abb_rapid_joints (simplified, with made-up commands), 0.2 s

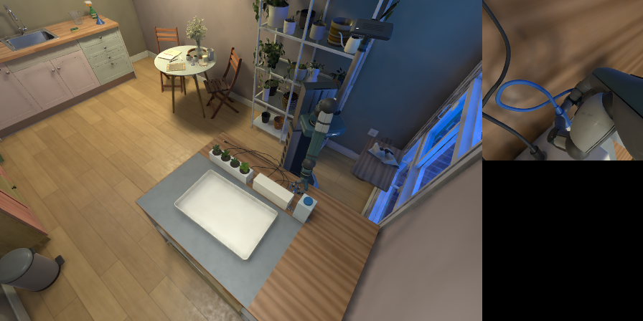R joints 24 44 115 -4 -87, 516 -244 877, 5 -68 -73, 61 60 -52, 3, tips 18 34 106, 18 58 108, 7 46 62. Torso joints 708. Base. Camera 1271 -690 2159, -63 6 -77, 8 100 2
MoveAbsJ [24.5,43.6,114.5,-4.5,-87.0], v10, fine, tool0;
g_MoveTo 2.9;
Set_thumb [18.1,33.9,106.0];
Set_index [18.3,57.9,107.9];
Set_middle [6.7,45.7,62.3];
Set_torso [707.5];
Set_base [0.0,0.0,0.0];

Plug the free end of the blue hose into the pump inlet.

MoveAbsJ [25.2,47.0,112.1,-5.6,-87.2], v150, fine, tool0;
g_MoveTo 0.0;
Set_thumb [18.6,41.9,102.6];
Set_index [20.3,49.4,103.4];
Set_middle [6.7,45.7,62.2];
